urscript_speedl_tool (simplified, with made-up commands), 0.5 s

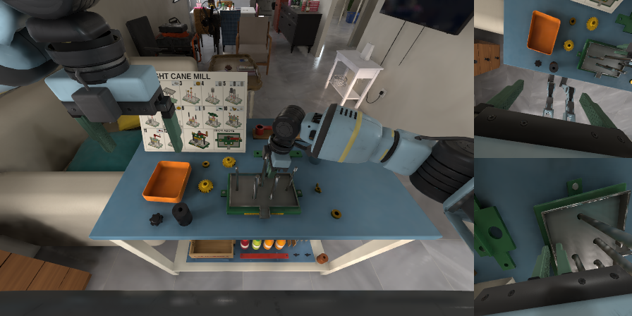R 117 468 354, -8 100 -1, 0 -1 -100, 14. L -163 202 214, 0 100 0, 100 0 0, 110. Base. Head 0 48. Camera 510, 0 74 67, 100 0 0

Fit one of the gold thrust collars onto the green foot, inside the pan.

right: speedl(in_tool([-0.003, 0.002, -0.043, 0.00, 0.00, 0.00]), a=5)
right: rq_move(224)
left: speedl(in_tool([-0.012, -0.031, 0.026, 0.00, 0.03, 0.03]), a=5)
left: rq_move(0)
set_base([0.000, 0.000, 0.000])
set_head([0.00, 0.00])
